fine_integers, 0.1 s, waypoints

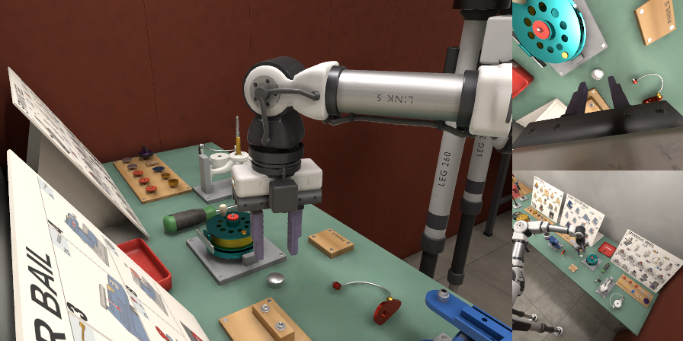R 695 -195 63, 1 0 -100, -82 57 -1, 38. Base. Camera 1056 113 377, -67 -64 -38, -68 73 -2
69509,-19485,6342,-14590,27745,-75,3832,0,0,0

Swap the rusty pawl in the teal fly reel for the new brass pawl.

69615,-19516,5878,-15529,27216,-84,3832,-7,-63,1
